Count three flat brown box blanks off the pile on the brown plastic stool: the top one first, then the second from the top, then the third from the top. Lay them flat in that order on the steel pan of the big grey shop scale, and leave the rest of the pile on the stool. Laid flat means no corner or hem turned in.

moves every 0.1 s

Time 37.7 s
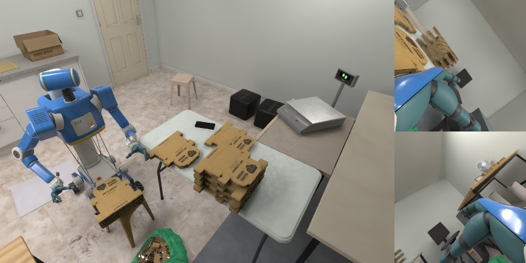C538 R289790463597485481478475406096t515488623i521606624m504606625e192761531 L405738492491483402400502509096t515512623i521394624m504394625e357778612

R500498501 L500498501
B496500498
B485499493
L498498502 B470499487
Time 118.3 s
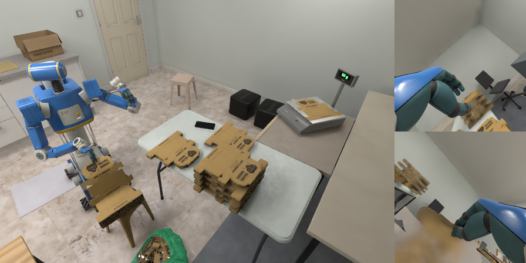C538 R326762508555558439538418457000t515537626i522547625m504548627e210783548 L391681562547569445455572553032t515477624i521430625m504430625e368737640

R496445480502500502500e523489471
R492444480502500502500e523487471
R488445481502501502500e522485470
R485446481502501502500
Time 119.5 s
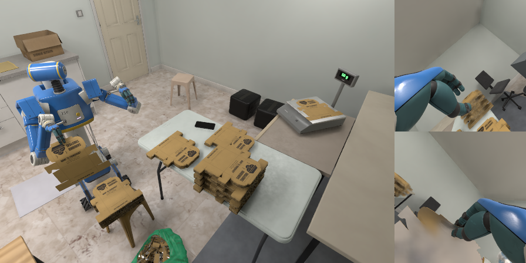C538 R304699487549567444544425450000t515537626i522547625m504548627e232758512 L391681562547569445455572553032t515477624i521430625m504430625e368737640

R465452488501501501500
R464455489501500501500
R465459491501500501500
R469465492501501501500
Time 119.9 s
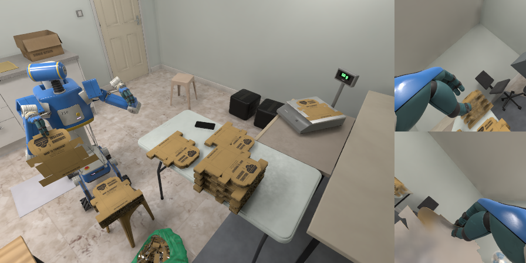C538 R291681483548568445545427449000t515537626i522547625m504548627e236743502 L391681562547569445455572553032t515477624i521430625m504430625e368737640

R475473494501501501500
R481480495
R488488497
hold
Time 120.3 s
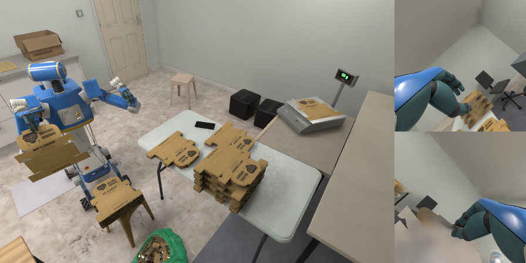C538 R283673481547569445545428448000t515537626i522547625m504548627e237734497 L391681562547569445455572553032t515477624i521430625m504430625e368737640

R498499500
hold
hold
hold
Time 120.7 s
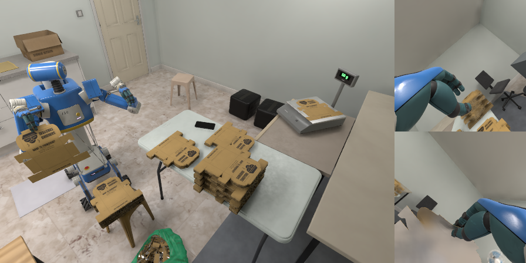C538 R283672481547569445545428448000t515537626i522547625m504548627e236734497 L391681562547569445455572553032t515477624i521430625m504430625e368737640

hold
hold
hold
hold
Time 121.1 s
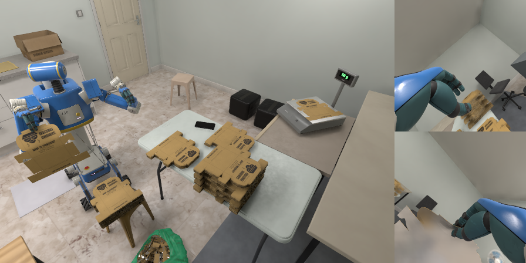C538 R283672481547569445545428448000t515537626i522547625m504548627e236734497 L391681562547569445455572553032t515477624i521430625m504430625e368737640

hold
hold
hold
hold
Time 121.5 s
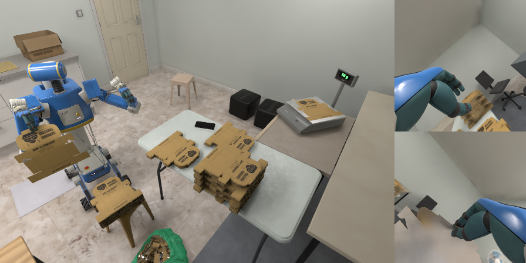C538 R283672481547569445545428448000t515537626i522547625m504548627e236734497 L391681562547569445455572553032t515477624i521430625m504430625e368737640

hold
hold
hold
hold
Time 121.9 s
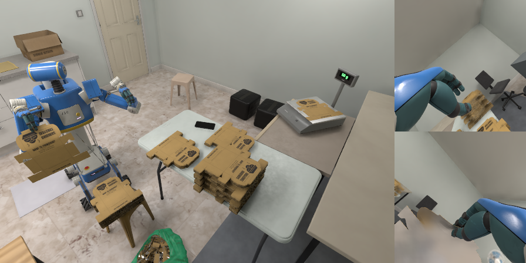C538 R283672481547569445545428448000t515537626i522547625m504548627e236734497 L391681562547569445455572553032t515477624i521430625m504430625e368737640

hold
hold
B500501500
B500504500
R498499501 B500508500
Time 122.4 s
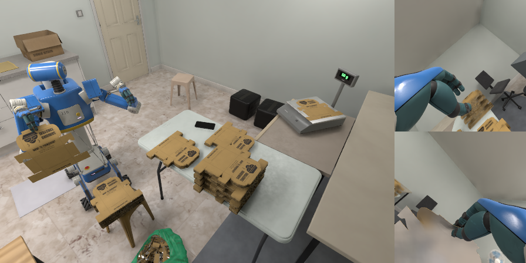C538 R283673482547569445545428448000t515537626i522547625m504548627e237734498 L391681562547569445455572553032t515477624i521430625m504430625e369737641

B501512500
B501516500
B501519500
B501523500
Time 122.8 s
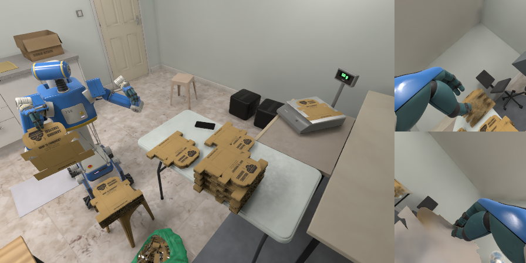C538 R289673486547569445545428448000t515537626i522547625m504548627e242734502 L397681567547569445455572553032t515477624i521430625m504430625e374738645

B501527500
B501531500
B502534500
B502537500
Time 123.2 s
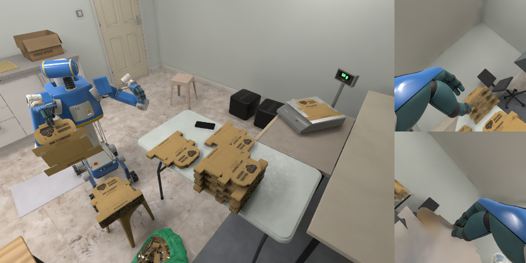C538 R300672495547569445545428448000t515537626i522547625m504548627e253734510 L408681575547569445455572553032t515477624i521430625m504430625e384738653

B502541500
B502543500
B502546500
B502549500
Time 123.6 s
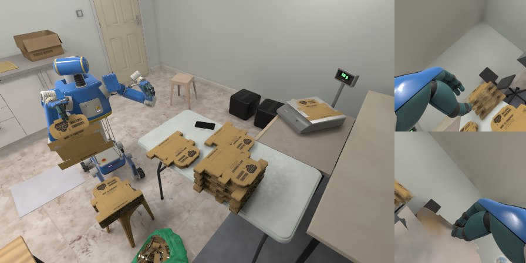C538 R313673505547569445545428448000t515537626i522547625m504548627e268734522 L421681586547569445455572553032t515477624i521430625m504430625e399738665

B503553500
B503556500
B503558500
B503560500
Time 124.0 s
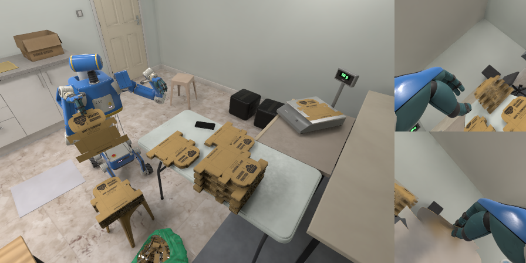C538 R335673522547569445545428448000t515537626i522547625m504548627e287734537 L443681603547569445455572553032t515477624i521430625m504430625e418738680

B503562500
B503564500
B503566500
B503568500
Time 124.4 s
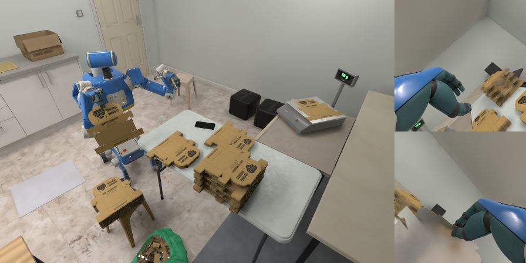C538 R358673540547569445545428448000t515537626i522547625m504548627e309734554 L466681620547569445455572553032t515477624i521430625m504430625e441738697

B503570500
B503571500
B503573500
B504573500
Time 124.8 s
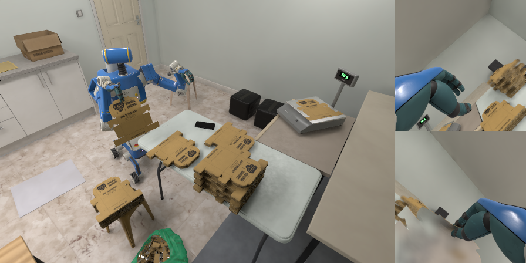C538 R383673560547569445545428448000t515537626i522547625m504548627e334734574 L491681640547569445455572553032t515477624i521430625m504430625e465738717

B504574500
B503574500
B503574500
B504575500
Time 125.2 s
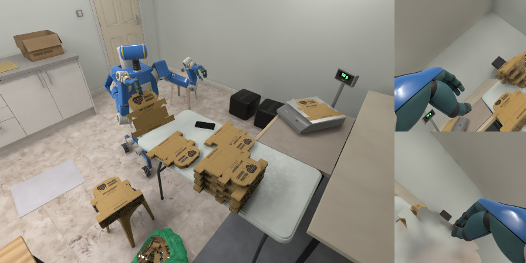C538 R409673580547569445545428448000t515537626i522547625m504548627e360734594 L517681661547569445455572553032t515477624i521430625m504430625e491738737

B504575500
B503575500
B503574500
B504573500
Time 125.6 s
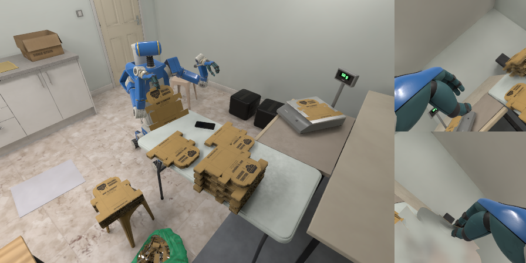C538 R435673601547569445545428448000t515537626i522547625m504548627e386734615 L543681681547569445455572553032t515477624i521430625m504430625e517738757

B504572500
B503571500
B503570500
B503569500
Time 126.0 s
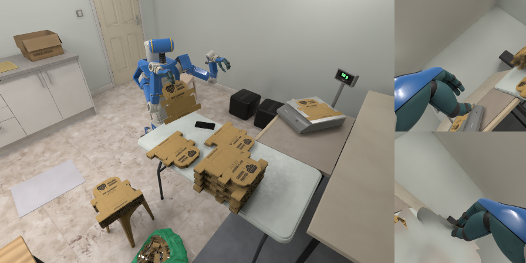C538 R457673618547569445545428448000t515537626i522547625m504548627e411734634 L565681698547569445455572553032t515477624i521430625m504430625e543738777

B503567500
B503565500
B503564500
B503562500
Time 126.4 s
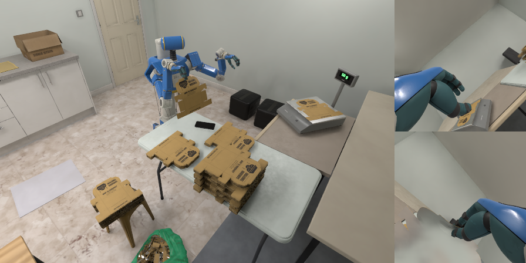C538 R483673638547569445545428448000t515537626i522547625m504548627e434734652 L591681718547569445455572553032t515477624i521430625m504430625e566738795

B503558500
B503556500
B503554500
B503551500
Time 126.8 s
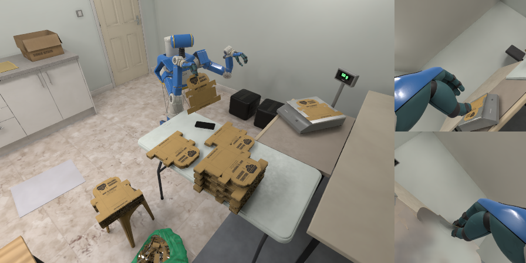C538 R502673653547569445545428448000t515537626i522547625m504548627e454734668 L611681733547569445455572553032t515477624i521430625m504430625e586738810

B502547500
B502544500
B502542500
B502539500
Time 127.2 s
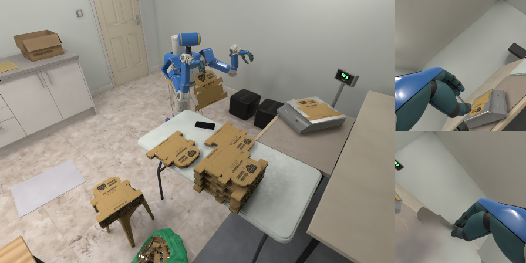C538 R516672664547569445545428448000t515537626i522547625m504548627e470734680 L624681744547569445455572553032t515477624i521430625m504430625e601738823

B501535500
B501532500
B501529500
B502525500
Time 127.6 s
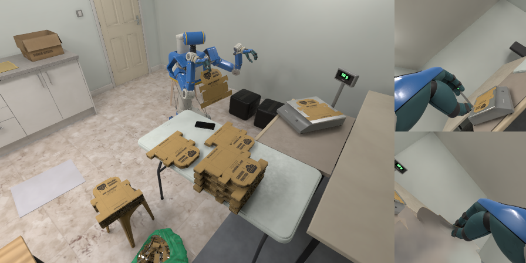C538 R527672673547569445545428448000t515537626i522547625m504548627e481734689 L635681753547569445455572553032t515477624i521430625m504430625e613738832

B501521500
B501517500
B501513500
B501509500
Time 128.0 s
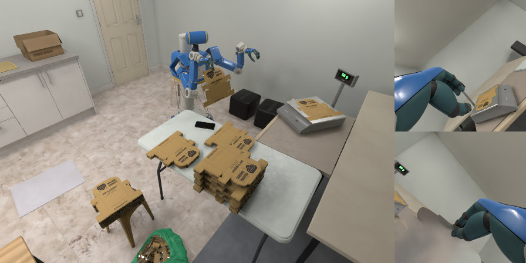C538 R534672678547569445545428448000t515537626i522547625m504548627e488734694 L642681758547569445455572553032t515477624i521430625m504430625e619738836

B500506500
hold
B503503499
B509506499
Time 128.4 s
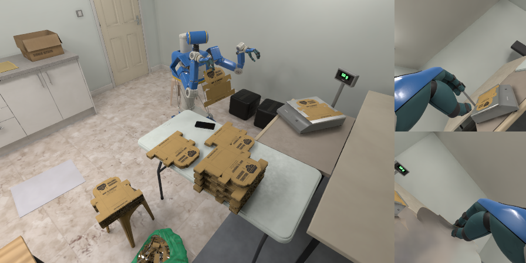C538 R535672678547569445545428448000t515537626i522547625m504548627e489734695 L643681758547569445456573553032t515477624i521430625m504430625e621738837

B515510500
B521514500
B527519499
L502500502 B532523499
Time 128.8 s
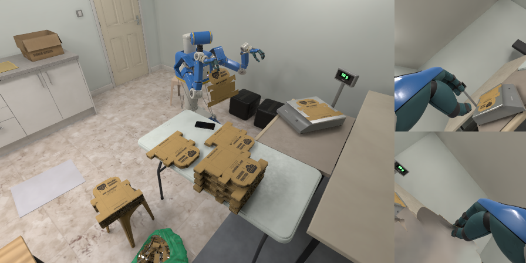C538 R547673675547569445545428447000t515537626i522547625m504548627e499734692 L655681755547569445456572553032t515477624i521430625m504430625e631738834

B537526499
B541528499
B545531498
B548533498
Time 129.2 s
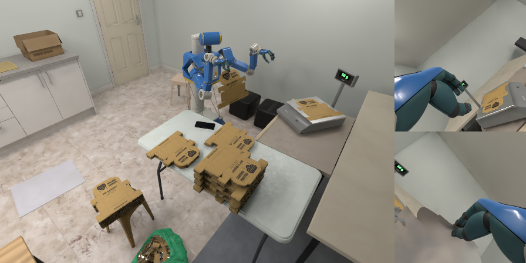C538 R568673669547569445545428447000t515537626i522547625m504548627e520734686 L677681748546569445456572553032t515477624i521430625m504430625e652738828

B551536499
B554538499
B557539498
B558540498
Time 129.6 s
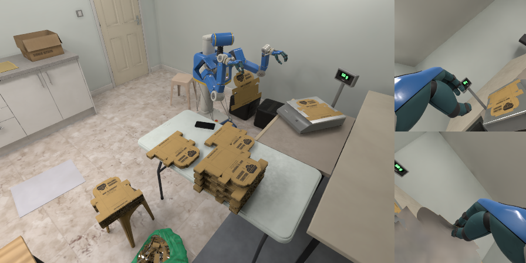C538 R597673661547569445545428447000t515537626i522547625m504548627e547734679 L706681740546569444456572553032t515477624i521430625m504430625e680738820

B558540498
B558541498
B557540499
B555539499
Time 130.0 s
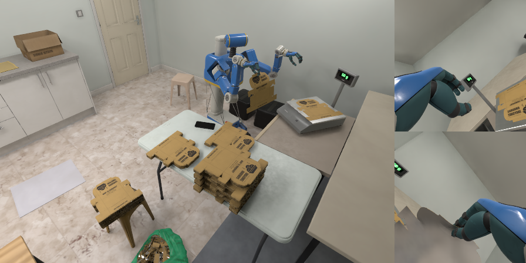C538 R626673653546569445544428447000t515537626i522547625m504548627e577734671 L736681731546569444456572553032t515477624i521430625m504430625e711738812

B554538498
B552536498
B549534499
B546532499
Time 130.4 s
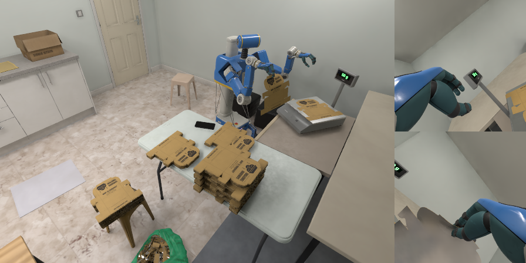C538 R649673646546569444544428447000t515537626i522547625m504548627e604734663 L759682724545569444456572554032t515477624i521430625m504430625e738738803

B542529499
B538526499
B533523499
B527519499
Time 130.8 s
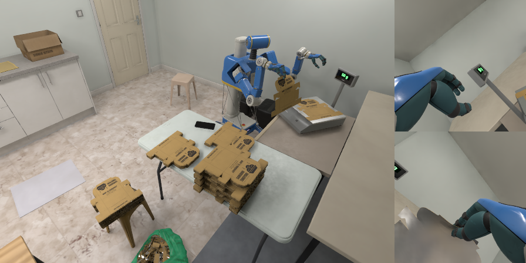C538 R671673640546569444544428447000t515537626i522547625m504548627e623734658 L781682718545569444456572554032t515477624i521430625m504430625e758738797

B521515499
B516511499
B510507500
hold
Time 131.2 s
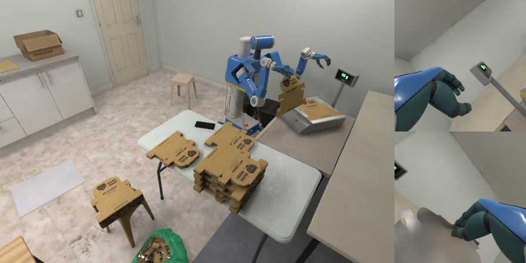C538 R678673638546569444544428446000t515537626i522547625m504548627e631734655 L788682715545569444457572554032t515477624i521430625m504430625e767738795

hold
hold
hold
hold
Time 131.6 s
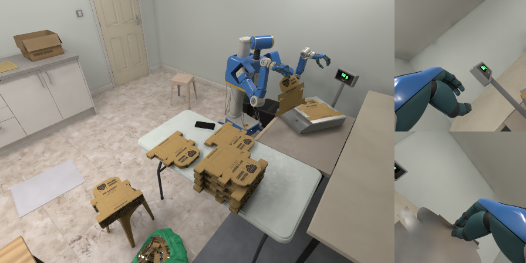C538 R677673638546569444544428446000t515537626i522547625m504548627e632734655 L787681715545569444457572554032t515477624i521430625m504430625e767738795

hold
hold
hold
hold
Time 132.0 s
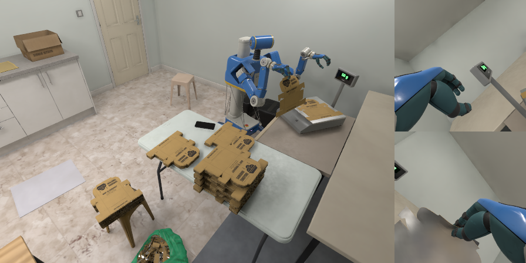C538 R677673638546569444544428447000t515537626i522547625m504548627e632734655 L787681716545569444457572554032t515477624i521430625m504430625e767738795

hold
hold
hold
hold
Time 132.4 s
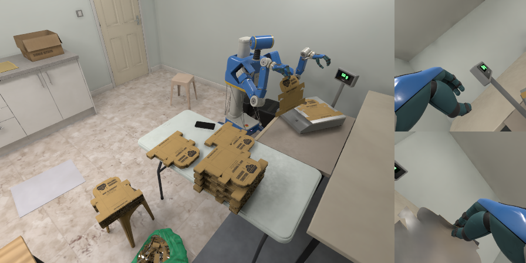C538 R677673638546569444544428447000t515537626i522547625m504548627e632734655 L787681715545569444457572554032t515477624i521430625m504430625e767738795

hold
hold
hold
hold
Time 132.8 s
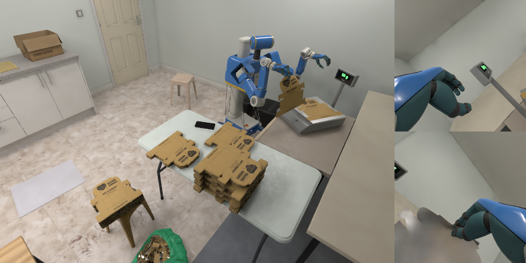C538 R677673638546569444544428447000t515537626i522547625m504548627e632734655 L787681715545569444457572554032t515477624i521430625m504430625e767738795

hold
hold
hold
hold
